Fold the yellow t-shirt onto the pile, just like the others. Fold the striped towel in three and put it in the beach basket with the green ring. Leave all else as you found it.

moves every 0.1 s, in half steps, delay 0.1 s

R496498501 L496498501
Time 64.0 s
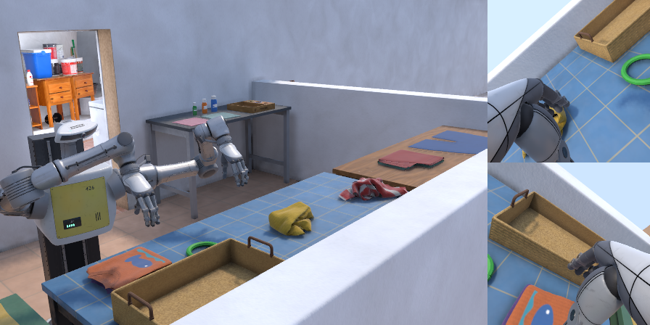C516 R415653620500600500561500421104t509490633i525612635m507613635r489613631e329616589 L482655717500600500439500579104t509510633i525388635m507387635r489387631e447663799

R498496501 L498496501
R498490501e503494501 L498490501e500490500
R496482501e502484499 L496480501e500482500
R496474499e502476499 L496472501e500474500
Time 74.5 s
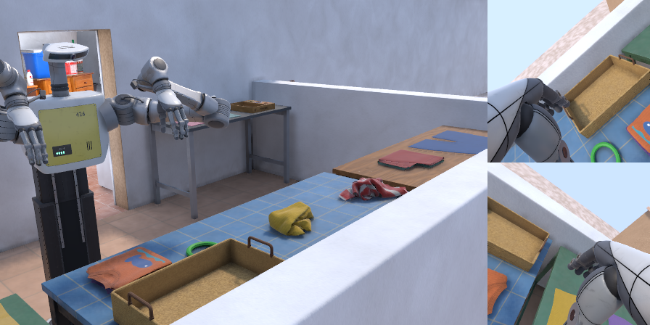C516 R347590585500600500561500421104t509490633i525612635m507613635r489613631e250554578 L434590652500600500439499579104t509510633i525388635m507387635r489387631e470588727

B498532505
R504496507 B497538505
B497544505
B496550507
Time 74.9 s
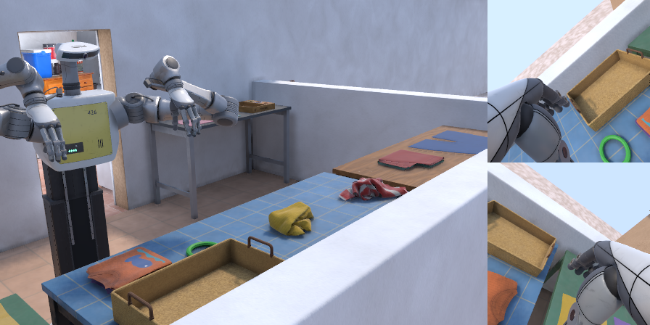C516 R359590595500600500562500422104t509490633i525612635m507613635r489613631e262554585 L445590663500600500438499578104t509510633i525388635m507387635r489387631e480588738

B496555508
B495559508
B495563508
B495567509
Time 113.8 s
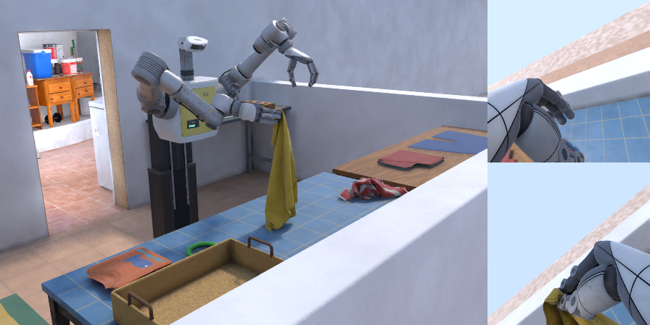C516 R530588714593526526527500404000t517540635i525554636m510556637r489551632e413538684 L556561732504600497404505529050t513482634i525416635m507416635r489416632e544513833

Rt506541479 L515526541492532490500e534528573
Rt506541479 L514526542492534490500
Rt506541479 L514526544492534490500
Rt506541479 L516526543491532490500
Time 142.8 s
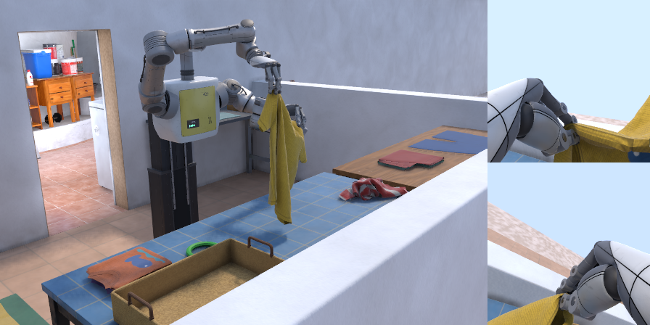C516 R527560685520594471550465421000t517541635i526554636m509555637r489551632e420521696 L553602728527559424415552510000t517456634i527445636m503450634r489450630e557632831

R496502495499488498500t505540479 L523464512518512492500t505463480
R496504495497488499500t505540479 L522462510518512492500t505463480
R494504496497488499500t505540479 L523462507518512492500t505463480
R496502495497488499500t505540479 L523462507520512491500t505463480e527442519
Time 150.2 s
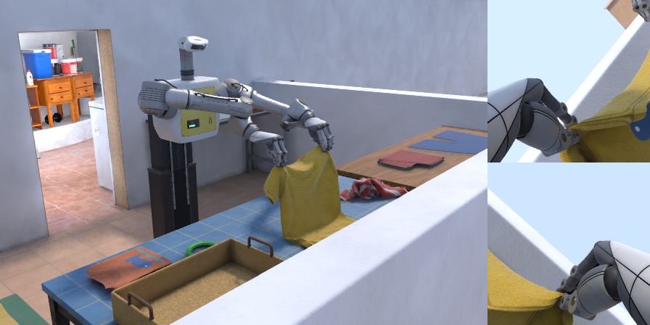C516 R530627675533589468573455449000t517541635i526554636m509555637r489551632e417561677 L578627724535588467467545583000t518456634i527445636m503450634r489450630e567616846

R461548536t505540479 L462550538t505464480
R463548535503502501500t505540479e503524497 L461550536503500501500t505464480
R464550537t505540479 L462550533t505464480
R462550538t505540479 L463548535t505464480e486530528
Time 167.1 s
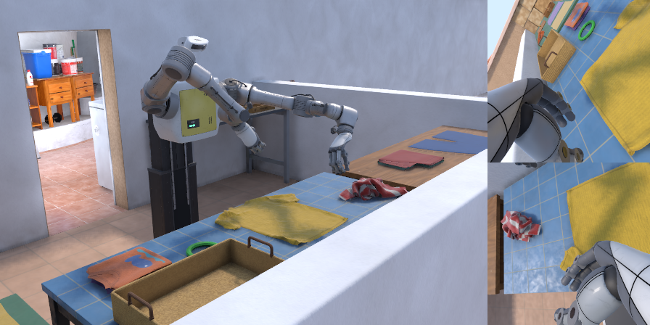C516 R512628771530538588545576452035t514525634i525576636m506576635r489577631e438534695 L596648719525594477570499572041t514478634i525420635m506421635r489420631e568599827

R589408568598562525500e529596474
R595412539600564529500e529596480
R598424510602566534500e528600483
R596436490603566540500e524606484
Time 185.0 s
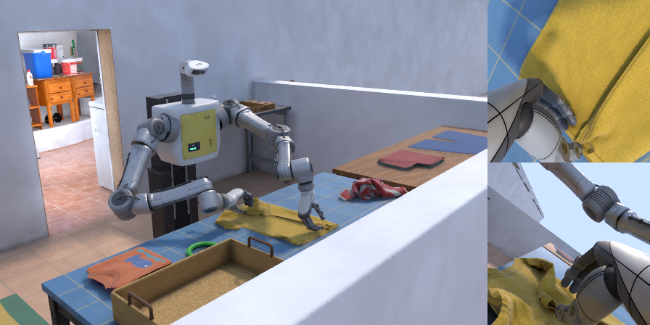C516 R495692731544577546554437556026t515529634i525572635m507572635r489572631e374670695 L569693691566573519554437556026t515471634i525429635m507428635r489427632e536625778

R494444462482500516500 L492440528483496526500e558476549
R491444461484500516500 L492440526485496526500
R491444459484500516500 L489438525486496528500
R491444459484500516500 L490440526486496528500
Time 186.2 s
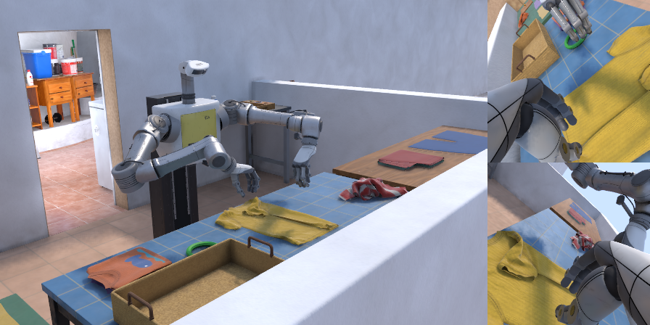C516 R499660695519598508570480568026t515529634i525572635m507572635r489572631e388634676 L556656715519598503561486578026t515471634i525429635m507428635r489427632e566616818

R536456436479506507500 L468442569498484520500
R536458436479506507500 L470442569497484518500
R533458439479506507500 L469446567497486518500
R521472460487504504500 L479464547498490513500
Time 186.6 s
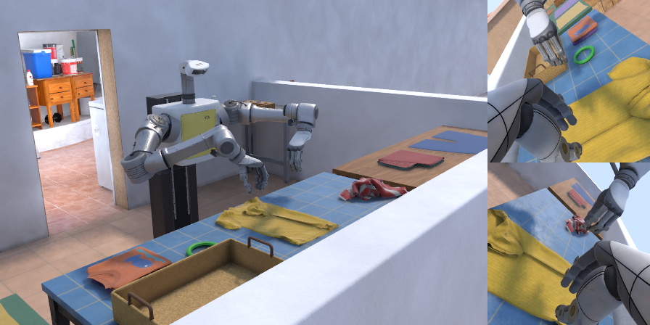C516 R506651679514599493574494567026t515529634i525572635m507572635r489572631e399625674 L549644729506600501552496585026t515471634i525429635m507428635r489427632e571613833

R506488487 L492484520
R499498498497500499500
R498500501497500499500
L499498503
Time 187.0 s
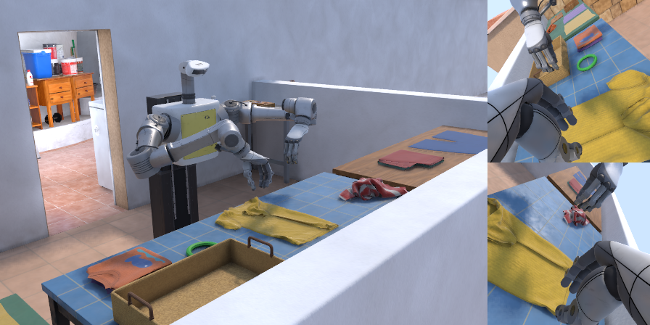C516 R509647674512598487576499566026t515529634i525572635m507572635r489572631e403622674 L547640734500600500549500587026t515471634i525429635m507428635r489427632e572612839

R501500502t500498500i500501500m500502500r500502500 L495500504500502500500t500502500i500498500m500498500r500498500
R516512497497498499500t499495500i500505500m500505500r500505500 L465510501500506500500t499505500i500494500m500495500r500495500
R532526490497496497500 L429526496500508500500t499506500i500493500m500494500r500494500
R541534485496494495500 L413534490500510500500
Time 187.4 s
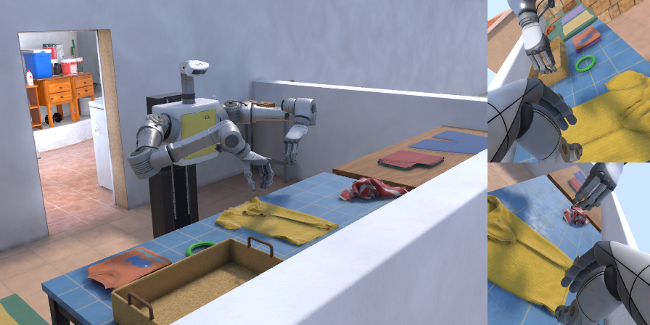C516 R510648673512598486575500566030t515528634i525573635m507574635r489574631e404622674 L544641734500600500550500586030t515473634i525426635m507426635r489425632e572613838

R543534482494494496500 L408534490500512500500
R543534484494494494500 L409532492498512501500
R542532486494494494500 L410532494499512503500e490520463
R541532485492496496500 L408532494501512502500e486524456
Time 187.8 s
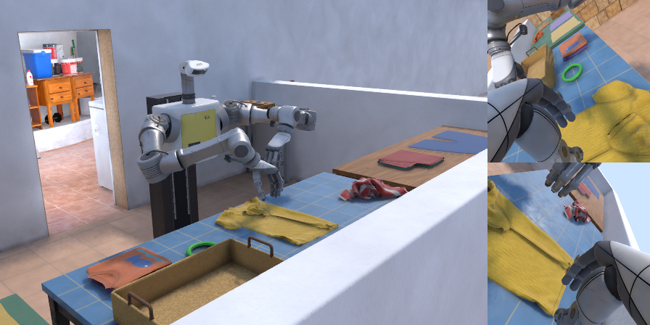C516 R520656669516597484572499569036t514525634i525577635m507577635r489577631e413626676 L525648732500600500557499582039t514477634i525421635m507422635r489421632e570618831

R541532485492496496500 L409532492500512500500e482528451
R536530488494496496500 L417534483498510501500
R526528496496498495500 L424536474498506501500
R523524499496500495500 L429536470500504500500
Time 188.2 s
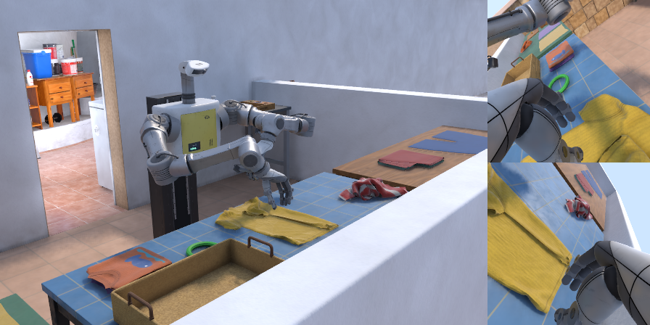C516 R529664665519596481570500572036t514525634i525577635m507577635r489577631e421629678 L506656729500600500564500577039t514477634i525421635m507422635r489421632e567623821

R521526500 L429536470500504500500
R521526500497500497500 L431534470498504501500
R523526501497500497500 L431534470498504501500
R523524499495500497500 L429536470498506501500
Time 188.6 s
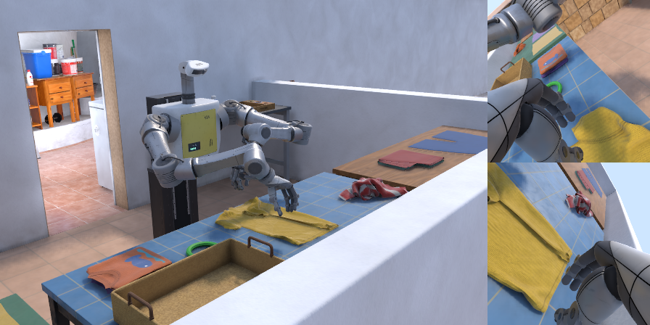C516 R534670664522595479570500572036t514525634i525577635m507577635r489577631e425632680 L491664722500600501566499575039t514477634i525421635m507422635r489421632e560629809

R523524501495500497500 L429536470498506501500
R523524499496500495500 L429534470498504501500
R521524500 L434534471500504500500
R513516500 L457522483
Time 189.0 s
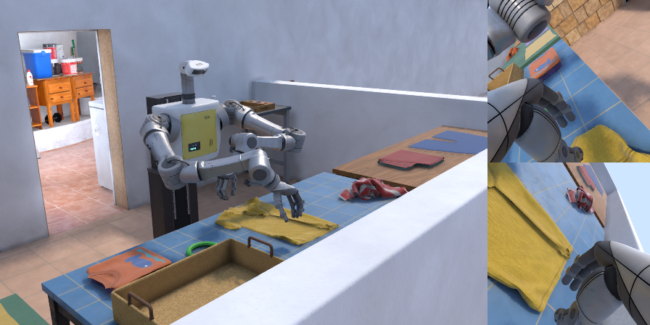C516 R539676664524594477569500572036t514525634i525577635m507577635r489577631e429635682 L476672715500600500569500572039t514477634i525421635m507422635r489421632e551635798

hold
hold
L501496504498500501500
hold
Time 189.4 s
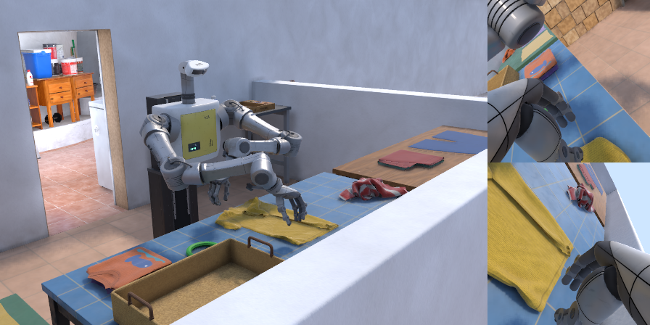C516 R541678663524594477570500572036t514525634i525577635m507577635r489577631e431636683 L470675713500600501570499572039t514477634i525421635m507422635r489421632e547637794

hold
L501500502
R497496503 L500500500
hold
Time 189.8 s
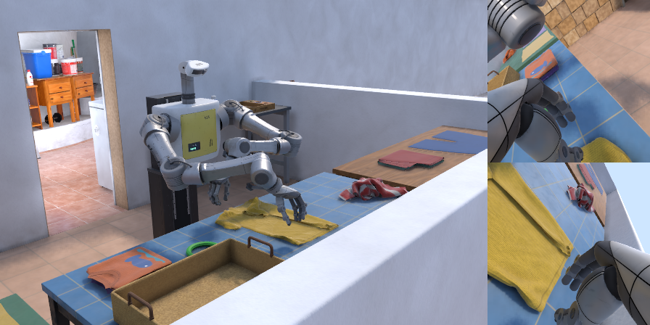C516 R541678663524594477570500572036t514525634i525577635m507577635r489577631e431636683 L470675713500600500570500572039t514477634i525421635m507422635r489421632e547637794

hold
hold
R501528504 L499532503
R503556503497500499500 L498566501
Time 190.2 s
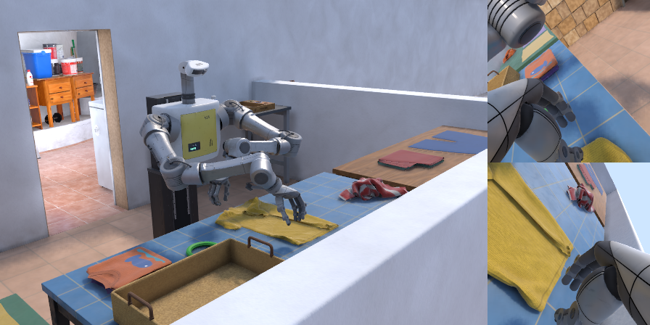C516 R541678663524594477570500572036t514525634i525577635m507577635r489577631e431636683 L470675712500600500570500572039t514477634i525421635m507422635r489421632e547637793

R503570503 L497582499
R501564504e511524513 L497574499
R500546506 L496552501
R499526503 L497530503
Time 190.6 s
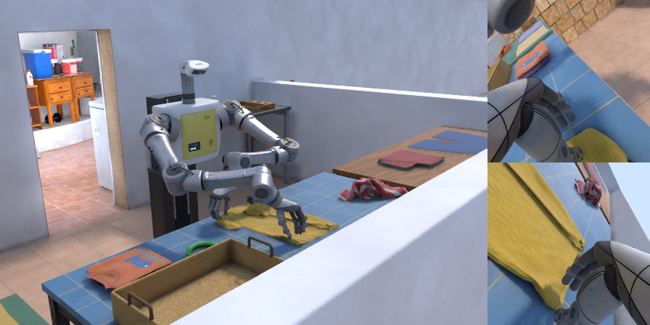C516 R541691663525594476569500572036t514525634i525577635m507577635r489577631e432642686 L470691711500600501570500572039t514477634i525421635m507422635r489421632e544647795

R499516503 L501518502
R499516504 L501518502498500501500
R499518504 L501518502
R499516503 L501516502
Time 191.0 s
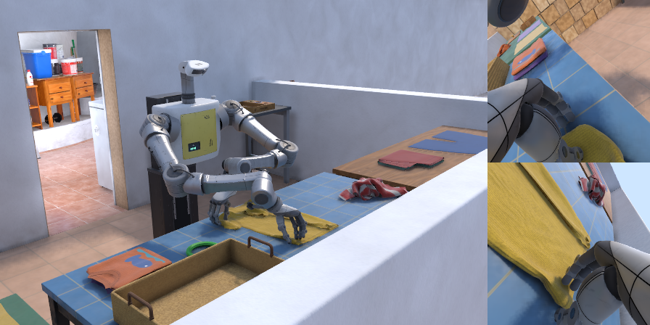C516 R541697663525594476570500572036t514525634i525577635m507577635r489577631e432644687 L469697711500600500570500572039t514477634i525421635m507422635r489421632e543650797

R499508503 L499508504
hold
L501500502t500501500
hold
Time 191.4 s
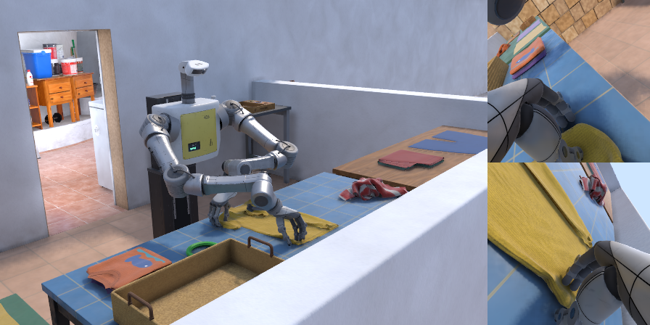C516 R541698663525594476570500572036t514525634i524576635m507577635r489577631e432645687 L469699712500600500570500572039t514477634i525421635m507422635r489421632e543652797

Ri501500501
hold
Rt501504500i501498500m500496500r500497500 Lt500497500i500503500m500504500r500504500
R499504503t501505500i500495500m500495500r500495500 L501500504t501496500i500504500m500505500r500506500
R501504504t501505500i500495500m500495500 Li500504500m500505500r500506500
Rt501504500i500495500m500495500r500495500 L501500504t501496500i500504500m500505500r500506500
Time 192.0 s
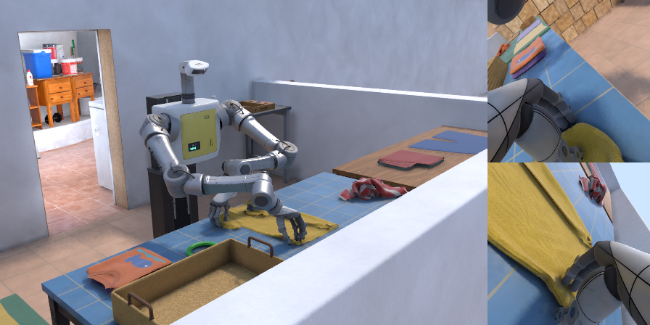C516 R542698664525594476570499572030t515528634i525575635m507574636r489575631e432645687 L470699712500600500570500572035t514475634i525424635m507425636r489424632e543652797

R499504503t501504500i501495500m500495500r500495500 L503500503i500504500m500505500r500506500
R499504503i501495500m500495500r500495500 L503500503t500497500i500504500m500505500r500506500
R499504504t501503500i501496500m500494500r500495500 L501500504t501497500i500504500m500506500r500506500
R499504504t501504500i500496500m500495500r500495500 L501500504t500497500i500504500m500506499r500506500
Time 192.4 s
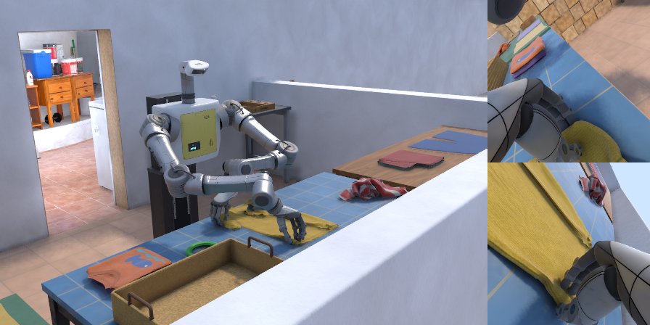C516 R542698664525594476570500572019t516532634i525568635m506568636r489568631e433645687 L470699712500600500570500572026t515471634i525429635m507431636r489432632e543652798

Ri500496500m500494499r500495500 L501500504t501496500i500504500m500506499r500506500
R499504503t501504500i500496500m500494499r500495500 L501498504i500504500m500505500r500506499
R501504502t501504500i500496500m500495500r500495500 L501500504t501496500i500505500m500504500r500506499
R501502504t501504500i500497500m500496500r500495500 L501500504t501496500i500505500m500504500r500506500
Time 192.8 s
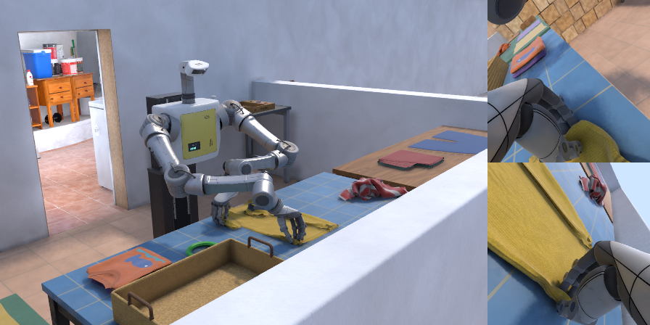C516 R542698665525594476570500572009t516536634i524562635m507560635r489562631e433645688 L471699713500600500570500572016t515468634i525433635m507438635r489439632e544652798

Rt501504500i500497500m500496500r500495500 L502500506t501496500i500505500m500505500
R499502504t501504500i501497500m500495500r500495500 Lt501496500i500505500r500505500
R499502504t501504500i501497501m500495500r500495500 L499500504t501496500i500505500m500505500r500504500
R499502504t501505500i500497501m500495500r500495500 L501500504t501496500i500505500m500505500
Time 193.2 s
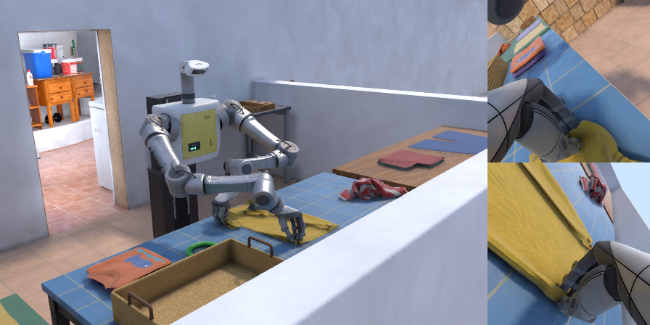C516 R543698665525594476570500572000t517540634i524558635m507556635r489556631e433645688 L471699713500600500570500572007t516464634i525439636m507443635r489446632e544652799

R499504504i500496500 L501500504t501495500i500506500m500505500
R499504504t500502499i500495499 L501500504t501495500i500506499
R499504504t502518494i499492497m499493496 L501500504t501494500i500506499
Rt504532487i496486494m499489494
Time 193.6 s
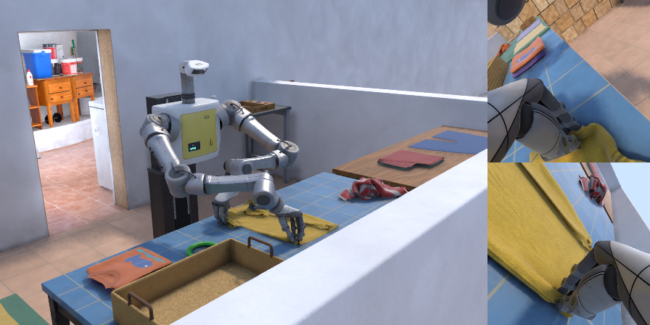C516 R543698665525594476570500572000t517539636i525554636m507554637r489551632e434645688 L471699713500600500570500572001t516462635i525444636m507446637r489448632e544652799

R499504503t506543479i495481490m498486492 Lt502483494i497509496m499507496
Rt506542479 Lt504469487i495517493m499512494
Rt506541479i497479489 Lt505460480i493523489m498515492
Rt506541479m496486492 Lt505460480
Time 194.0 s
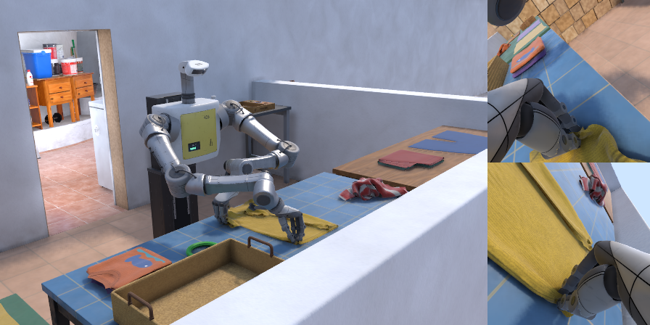C516 R543698665525594476570500572000t517541635i523553635m509554637r489551631e434645688 L471698714500600500570500572000t517461635i524446636m507446637r489448632e545652799

Rt505541479i496480490 Lt505460480
Rt505541479i495481490 Lt505460480m496514492
Rt505540479 Lt505460480
Rt505540479 Lt505460480
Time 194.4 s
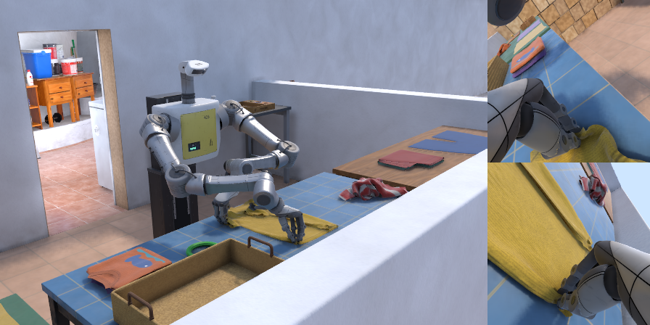C516 R543698665525594476570500572000t517542635i524553635m507553636r489551631e434645688 L471698714500600500570500572000t517461635i525448635m509446637r489448632e545652799

Rt505540479 Lt505460480
Rt505540479 Lt505460480
Rt505540479 Lt505460480
R499496504497502503500t505540479 L503490503498500501500t505460480
R501486504494502508500t505540479 L506472504493498504500t505460480
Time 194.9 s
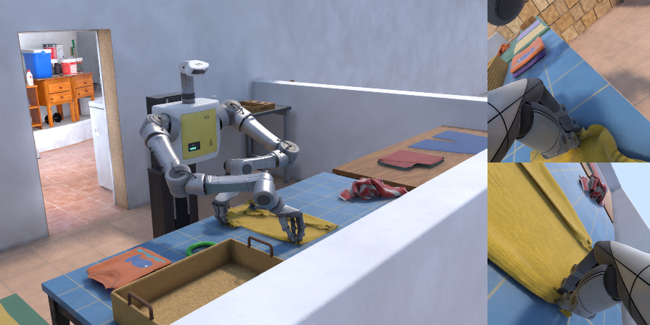C516 R543698665525594475570500572000t517542635i525553635m506552636r489551631e434645688 L471698714500600500570501572000t517460635i525448635m506447637r489448632e545652799

R504478505493500511500t505540479 L509458510490498508500t505460480
R506474511490500509500t505539479 L509456516490500509500t505460480
R509474514490500509500t505539479 L512458519490500509500t505460480
R509476516490500509500t505539480 L516460522490500509500t505460480
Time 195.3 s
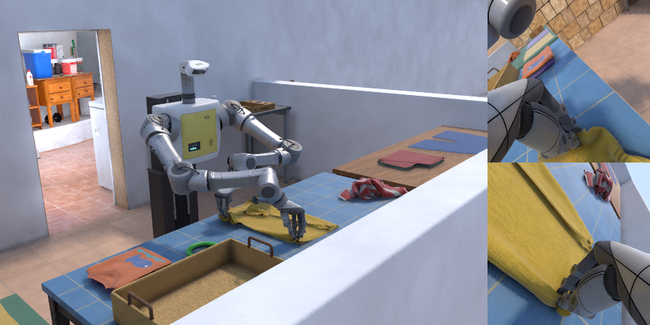C516 R544695666518594470570509571000t517542635i525553635m506552636r489551631e436642688 L473690715494600493569509572000t517460635i525448635m506447637r489448632e548651803

R512478519490500509500t505539480 L521462527490500509500t505460480
R515480520490500509500t505539480 L523466531490500509500t505460480
R515480520490500509500t505538480 L525466532490500509500t505460480
R516482522490500509500t505538480 L528470535492500509500t505460480
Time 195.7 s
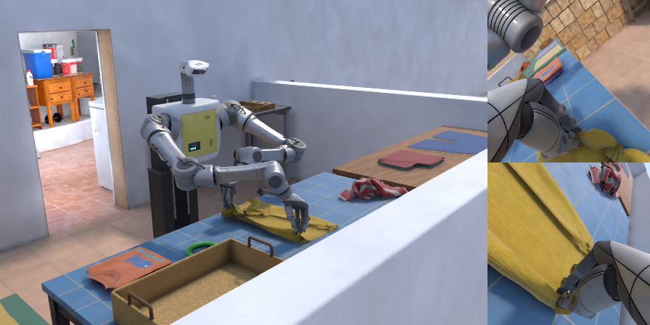C516 R546691669512593464569518570000t517543635i525554635m506551636r489551631e441638689 L477683720488598487568518571000t517460635i525448635m506447637r489448632e554651812

R518486524490500509500t505538480 L529474537490502509500t505460480
R521488525490500508500t505538480 L529480539490502509500t505460480
R519490525488500508500t505538480 L532484540491500511500t505460480
R519492525489500510500t505537480 L533488542493500511500t505460480
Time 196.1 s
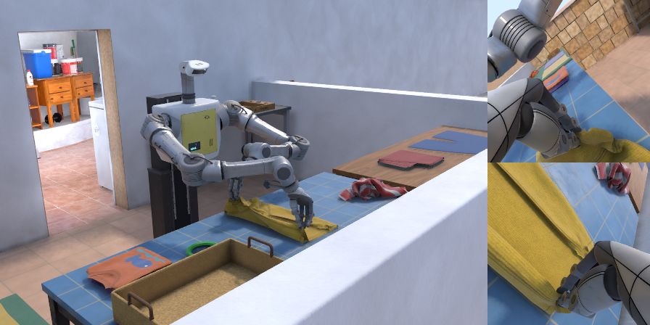C516 R551688674505590457567529568000t517544634i526555636m506551635r489551631e447635691 L484677728481596479567529569000t517460635i525448635m506447637r489448632e559651825

R519494525490500509500t505537480 L534492541492500509500t505460480
R519498527490500509500t505537480 L533496542490500509500t505460480
R519500525490500509500t505537480 L532502540490500509500t505460480
R519502525490500509500t505537480 L532506540490500509500t505460480
